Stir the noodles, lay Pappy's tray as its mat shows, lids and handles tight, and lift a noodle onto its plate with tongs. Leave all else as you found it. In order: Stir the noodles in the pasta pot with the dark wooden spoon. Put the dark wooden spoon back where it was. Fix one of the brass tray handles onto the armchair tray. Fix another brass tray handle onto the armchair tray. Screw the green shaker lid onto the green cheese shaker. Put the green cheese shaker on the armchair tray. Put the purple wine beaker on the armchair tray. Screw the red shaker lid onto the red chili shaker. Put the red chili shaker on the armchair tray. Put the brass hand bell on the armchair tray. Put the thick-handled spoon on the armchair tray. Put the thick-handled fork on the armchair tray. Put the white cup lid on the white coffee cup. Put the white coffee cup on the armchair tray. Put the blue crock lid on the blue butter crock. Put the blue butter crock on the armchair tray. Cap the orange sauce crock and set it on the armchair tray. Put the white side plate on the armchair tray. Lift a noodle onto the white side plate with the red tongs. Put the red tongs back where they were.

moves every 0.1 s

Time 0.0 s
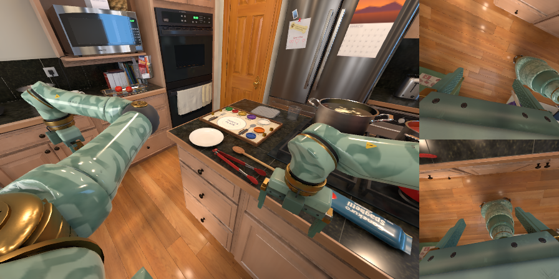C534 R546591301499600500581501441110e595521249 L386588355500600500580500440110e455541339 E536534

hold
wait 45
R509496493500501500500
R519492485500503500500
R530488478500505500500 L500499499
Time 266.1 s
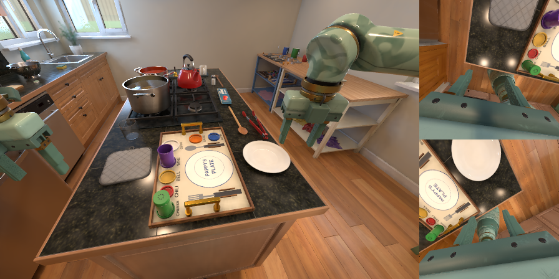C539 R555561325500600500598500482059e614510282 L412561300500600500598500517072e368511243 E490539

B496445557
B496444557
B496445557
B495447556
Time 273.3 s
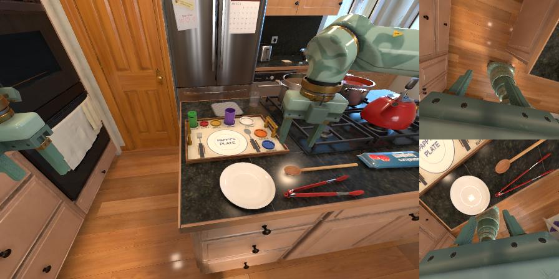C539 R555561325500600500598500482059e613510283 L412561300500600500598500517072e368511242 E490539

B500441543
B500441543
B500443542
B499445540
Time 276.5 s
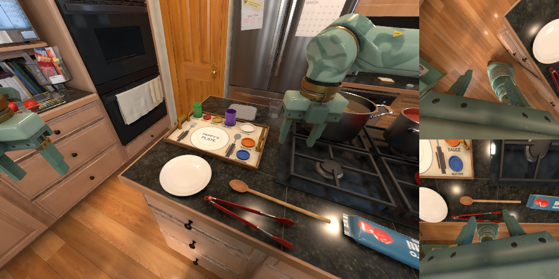C539 R555561325500600500598500482059e613510285 L413561300500600500598500517072e368511243 E490539

B478459526
B479461525
B481464523
B483468521
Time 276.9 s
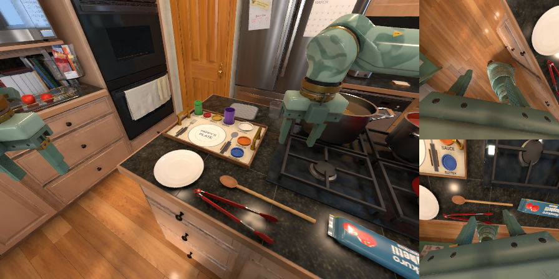C539 R555561325500600500598500482059e613510285 L412561300500600500598500518072e369511242 E490539

B485472518
B487475515
B489480513
B492484510
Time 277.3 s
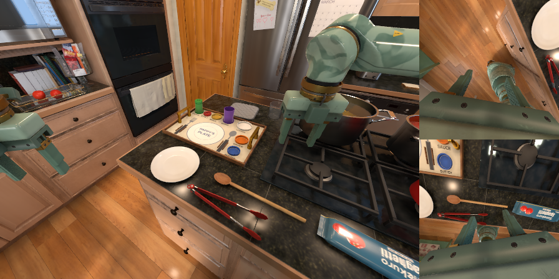C539 R555561325500600500598500482059e614510285 L412561300500600500598500518072e369511241 E490539

B494489507
hold
B498498502
B496496503
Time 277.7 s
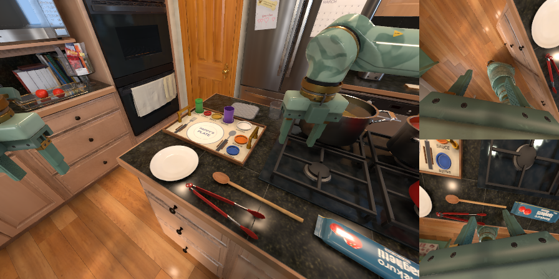C539 R555561325500600500598500482059e615510285 L412561300500600500598500518072e370511240 E490539

B491492505
B486489508
B481485511
B477481514
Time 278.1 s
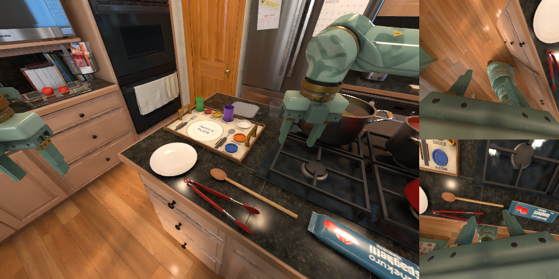C539 R555561325500600500598500482059e614510285 L413561300500600500598500517072e370511242 E490539

B473477516
B469474518
B466471520
B463469522
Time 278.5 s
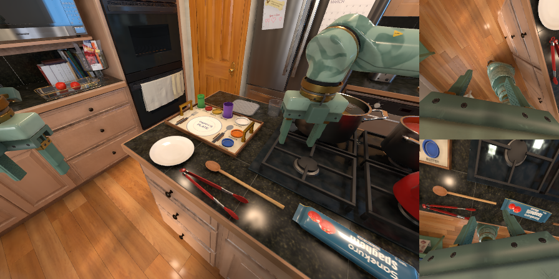C539 R555561325500600500598500482059e614510285 L413561300500600500598500517072e369511243 E490539

B462467523
B460465525
B458464525
B457464526
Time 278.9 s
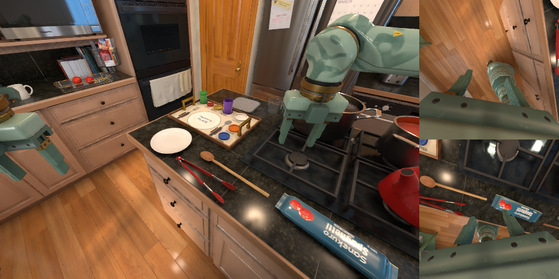C539 R555561325500600500598500482059e613510285 L413561300500600500598500517072e369511243 E490539

B458464525
B459464525
B460465524
B461467523
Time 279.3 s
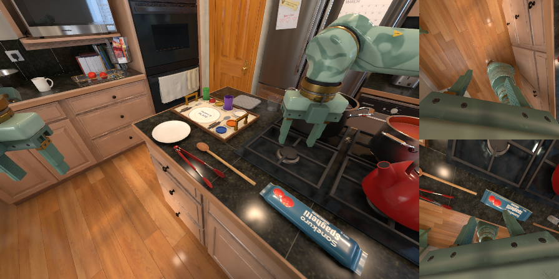C539 R555561325500600500598500482059e613510285 L412561300500600500598500517072e369511243 E490539

B463469522
B466472520
B470475518
B473478516
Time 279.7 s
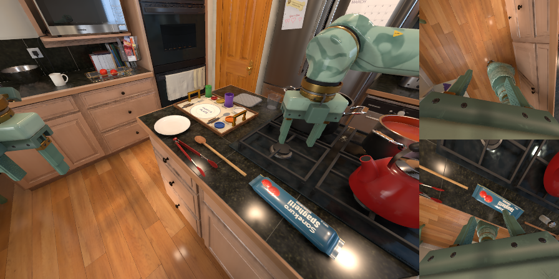C539 R555561325500600500598500482059e614510285 L412561300500600500598500517072e369511242 E490539

B477481514
B482484511
B487488508
B491493505
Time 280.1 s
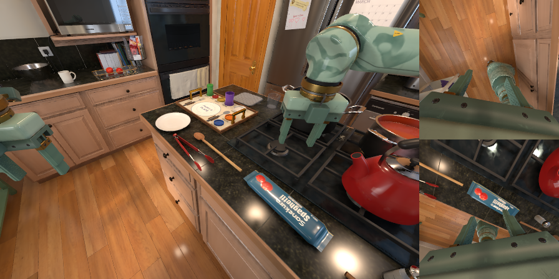C539 R555561325500600500598500482059e614510285 L412561300500600501598500518072e370511241 E490539

hold
hold
hold
hold
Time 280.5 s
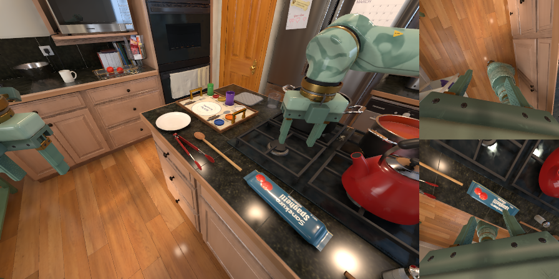C539 R555561325500600500598500482059e615510284 L413561300500600500598500517072e371511240 E490539

hold
hold
hold
hold
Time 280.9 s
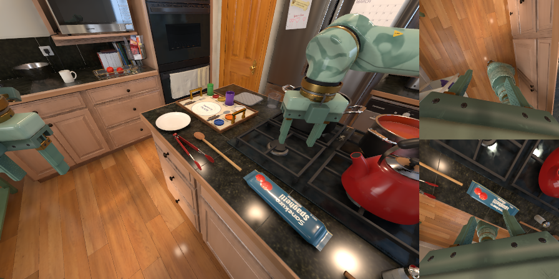C539 R555561325500600500598500482059e615510285 L413561300500600500598500518072e371511240 E490539

hold
hold
B499500500
B495498501
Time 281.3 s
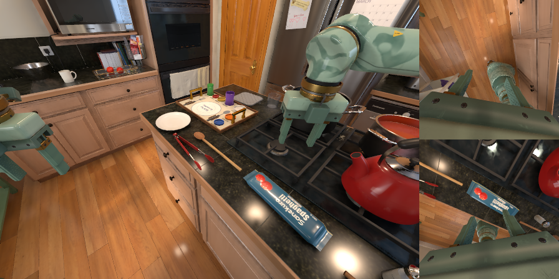C539 R555561325500600500598500482059e615510285 L413561300500600500598500517072e371511240 E490539

B487495503
B478492505
B470489507
B463485509
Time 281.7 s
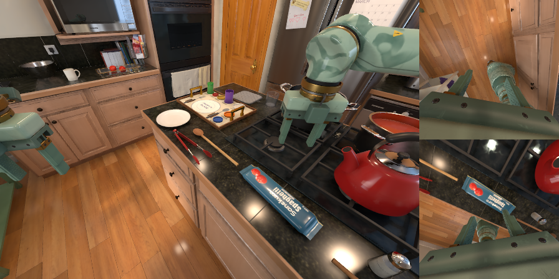C539 R555561325500600500598500482059e615510284 L413561300500600500598500517072e371511240 E490539

B456483511
B451481512
B446479512
B443477513
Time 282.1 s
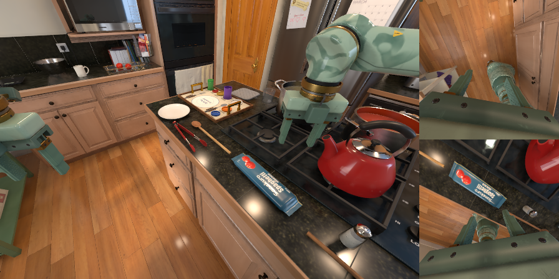C539 R555561325500600500598500482059e614510287 L413561300500600500598500517072e369511244 E490539

B440477514
B439476515
B439476514
B441477514
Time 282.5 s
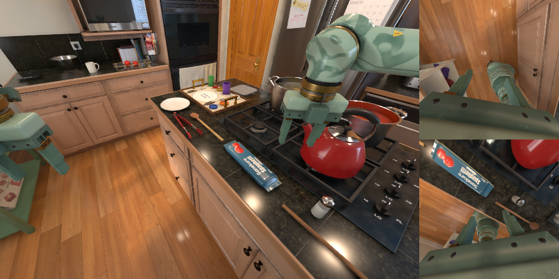C539 R555561325500600500598500482059e613510287 L412561300500600500598500517072e369511244 E490539

B443478513
B447479513
B451481512
B457484510
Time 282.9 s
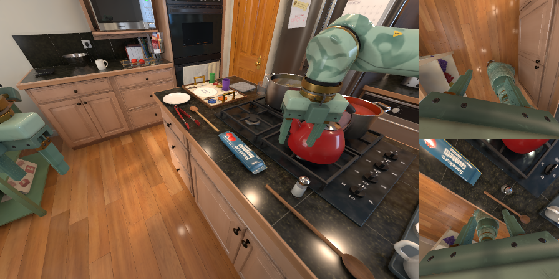C539 R555561325500600500598500482059e615510285 L412561300500600501598500517072e370511241 E490539

B464486508
B471489507
B479492505
B487495503
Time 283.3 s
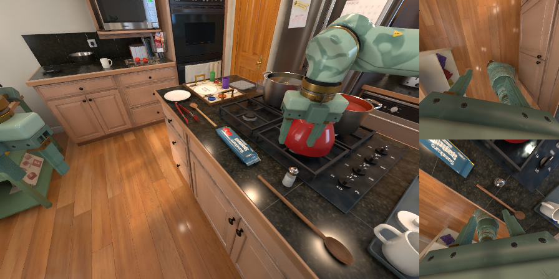C539 R555561325500600500598500482059e615510285 L412561300500600501598500518072e370511241 E490539

B494498501
B493498502
B486496505
B475493508
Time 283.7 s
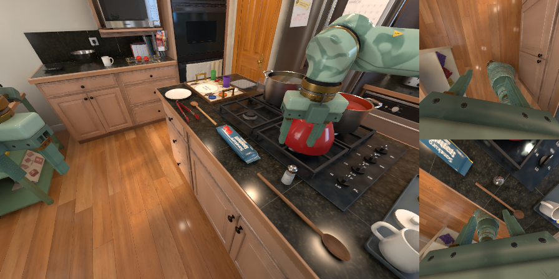C540 R555561325501600499598499482059e615510284 L413561300500600500598500518072e371511241 E490539

B465490511
B456488514
B449486517
B443484518
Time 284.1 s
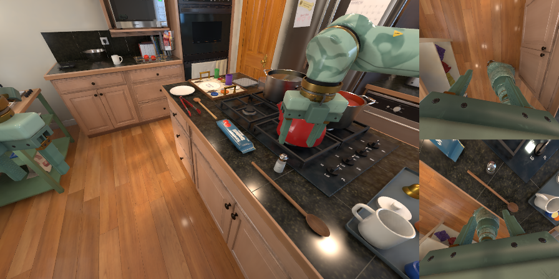C539 R555561325500600500598500482059e614510286 L413561300500600500598500517072e370511244 E490539

B439482519
B435481521
B433480522
B432480522
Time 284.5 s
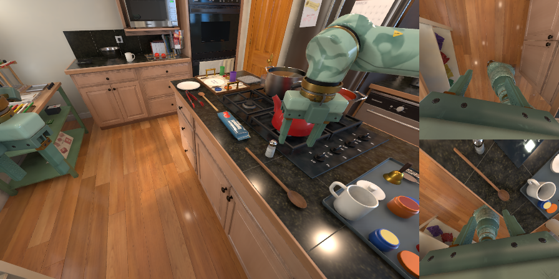C539 R555561325500600500598500482059e615510284 L413561300500600500598500517072e371511240 E490539

B434481521
B436482521
B439482520
B445484518
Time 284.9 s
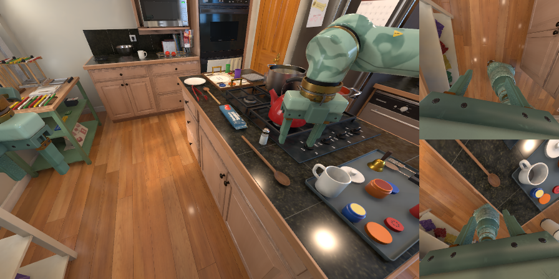C539 R555561325500600500598500482059e614510287 L413561300500600501598500517072e369511244 E490539

B452486515
B459488513
B468491510
B478494507
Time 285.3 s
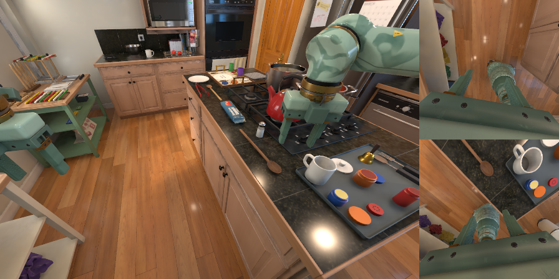C539 R555561325500600500598500482059e614510286 L412561300500600501598500518072e370511242 E490539

B488497504
B495498502
B496495502
B492490503
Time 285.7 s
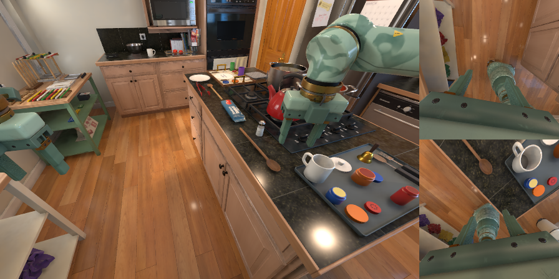C539 R555561325500600500598499482059e615510284 L413561300500600500598500518072e371511240 E490539

B486484505
B482479507
B478474509
B475470511
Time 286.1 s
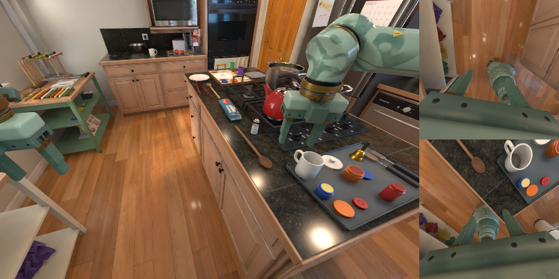C539 R555561325500600500598500482059e615510285 L413561300500600500598500517072e371511240 E490539

B472467512
B470464513
B468462513
B467461513
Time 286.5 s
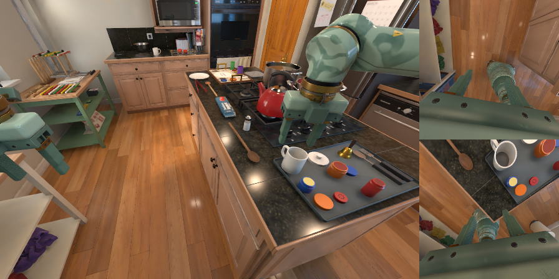C539 R555561325500600500598500482059e613510286 L413561300500600500598500517072e368511242 E490539

B468461513
B469462513
B471464512
B473468511
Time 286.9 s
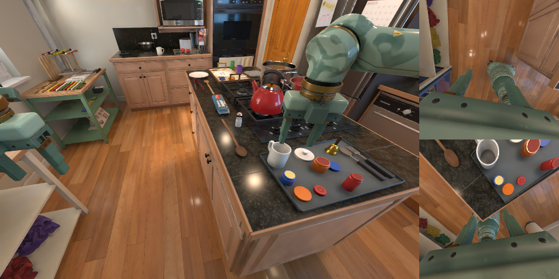C539 R555561325500600500598500482059e613510285 L412561300500600500598500518072e369511242 E490539

B475471510
B478475509
B483480507
B488485505
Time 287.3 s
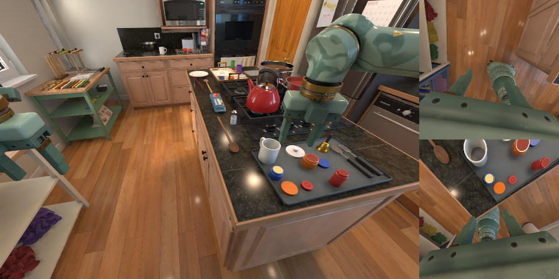C539 R555561325500600500598500482059e614510285 L412561300500600501598500518072e370511241 E490539

B492491503
B497496502
B500495501
B500489503
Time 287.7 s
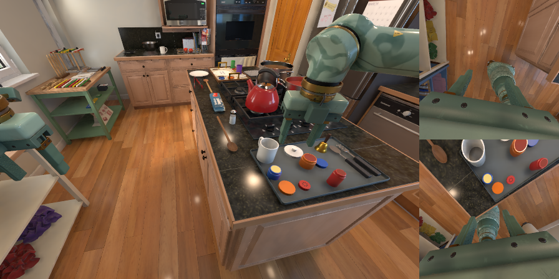C539 R555561325501600500598499482059e615510285 L413561300500600500598500517072e371511240 E490539

B500480505
B500472507
B500465508
B500460510
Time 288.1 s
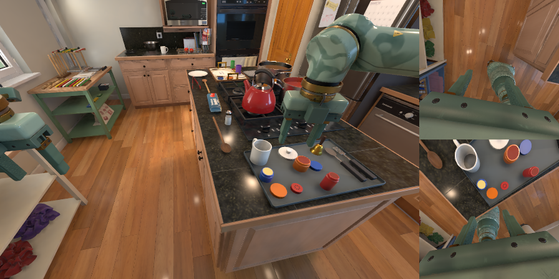C539 R555561325500600500598500482059e613510284 L413561300500600500598500517072e369511240 E490539

B500454512
B500449513
B500446514
B500444515
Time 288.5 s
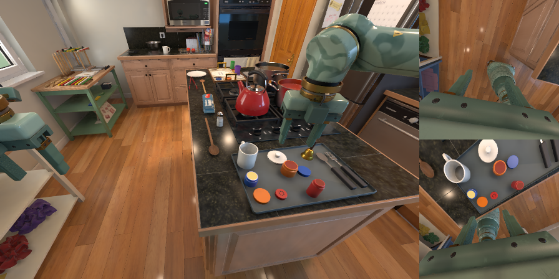C539 R555561325500600500598500482059e612510284 L412561300500600500598500517072e368511241 E490539

B500442515
B500441515
B501443514
B501445514
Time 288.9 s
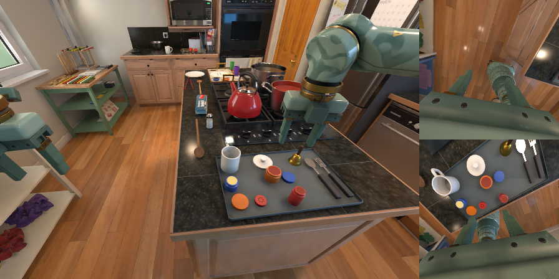C539 R555561325500600500598500482059e612510284 L412561300500600500598500518072e367511240 E490539

B500449513
B500452512
B500458511
B500463510
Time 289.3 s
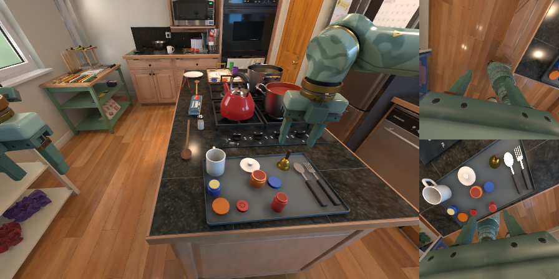C539 R555561325500600500598500482059e613510284 L412561300500600500598500518072e368511241 E490539

B500470507
B500478505
B500486504
hold
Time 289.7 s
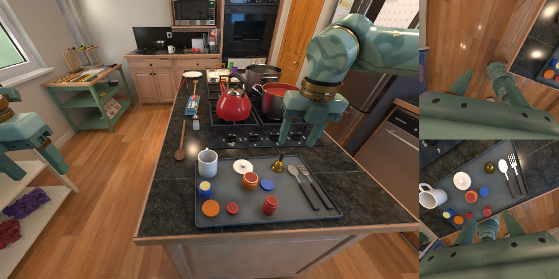C539 R555561325500600500598500482059e614510284 L412561300500600500598500518072e370511240 E490539

B499496501
B499492501
B498484503
B497477504
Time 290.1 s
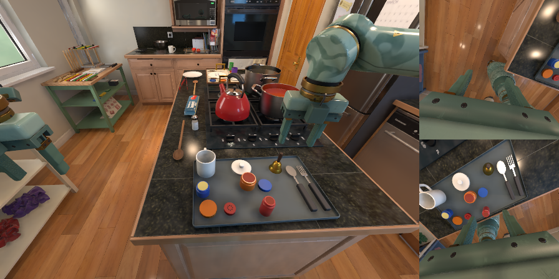C539 R555561325501600500598499482059e614510284 L413561300500600500598500517072e370511241 E490539

B496471506
B495465507
B494460509
B494455509
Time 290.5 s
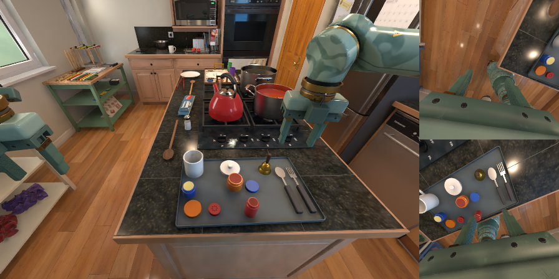C539 R555561325500600500598499482059e613510284 L413561300500600500598500517072e369511241 E490539

B494451510
B493448510
B493446511
B493446511
